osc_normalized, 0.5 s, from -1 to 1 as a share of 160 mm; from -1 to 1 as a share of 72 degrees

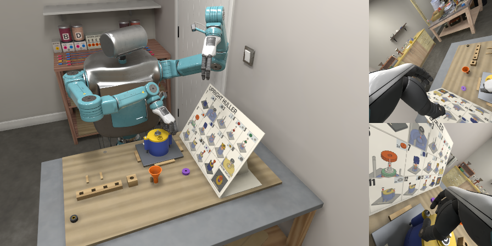R 427 130 118, 5 3 -100, 94 34 5, 17, tips 17 23 106, 18 67 108, 6 44 73. L 520 262 449, 0 1 -100, -86 50 0, 68, tips 15 -5 124, 23 -88 126, 7 -88 125. Base. Camera 1429 -210 881, -77 32 -55, 38 93 1

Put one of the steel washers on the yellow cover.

[-0.025, -0.035, 0.122, -0.001, 0.002, 0.021, 0.66, 0.000, 0.024, 0.000, 0.000, 0.000, 0.000, 0.000, 0.000, 0.008, 0.000, 0.000, 0.000, 0.000, 0.000, 0.000, -0.42, 0.000, 0.000, 0.000, 0.000, 0.000, 0.000, 0.000, 0.000, 0.000, 0.000, 0.000, 0.000]
